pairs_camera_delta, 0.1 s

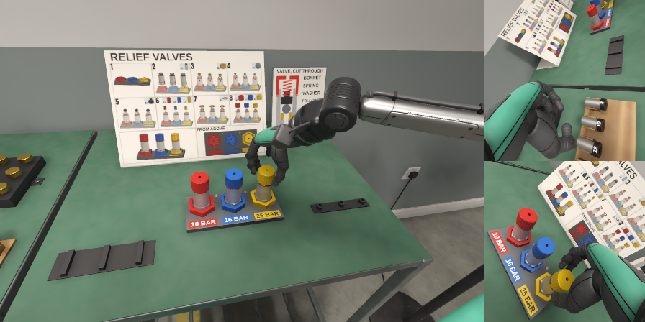R 52 28 504, -4 79 61, -67 -48 57, 41, tips 15 18 125, 24 75 125, 7 75 126, -10 42 58, -22 41 54. L -518 71 315, -5 78 63, -61 47 -63, 13, tips 17 -27 107, 17 -67 108, 6 -43 74, -10 -41 66, -22 -40 59. Base. Head -22 31. Camera 434, 6 -78 -63

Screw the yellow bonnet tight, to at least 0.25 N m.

R: position x=+0 y=+0 z=+1 rotation rx=+1.2 ry=-17.7 rz=-13.0 thumb thumb_x=+0 thumb_y=+0 thumb_z=+0 middle middle_x=+0 middle_y=+0 middle_z=+0 ring ring_x=+0 ring_y=+0 ring_z=+3 little little_x=+1 little_y=-1 little_z=+2 | L: position x=+0 y=+0 z=+0 index index_x=+0 index_y=+0 index_z=+0 middle middle_x=+0 middle_y=+0 middle_z=-1 ring ring_x=+0 ring_y=+0 ring_z=+0 little little_x=+0 little_y=+0 little_z=+0 | base forward=+0 left=+0 turn_left=+0.0 | head pan=+0.1 tilt=+0.0
